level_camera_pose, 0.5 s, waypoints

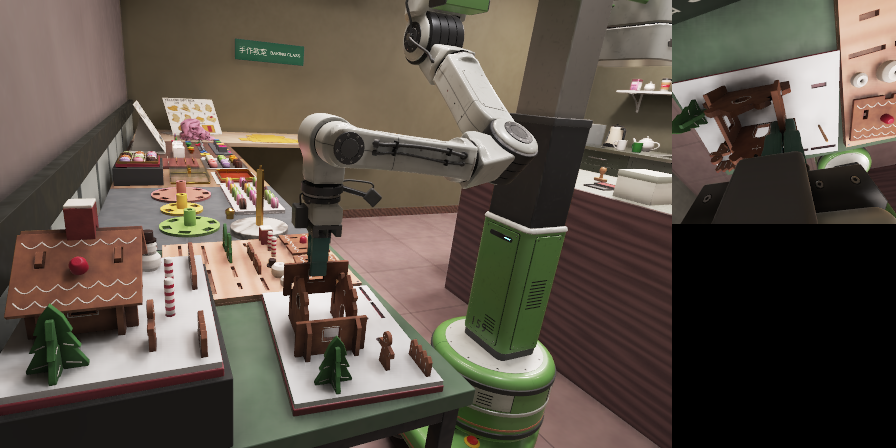R -11 298 667, 0 100 0, -30 0 95, 7. Base. Camera 404, 2 31 95, 100 -7 0
R497575417500600500470500595007 B500500500

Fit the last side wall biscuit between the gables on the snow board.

R497578417500600500470500595008
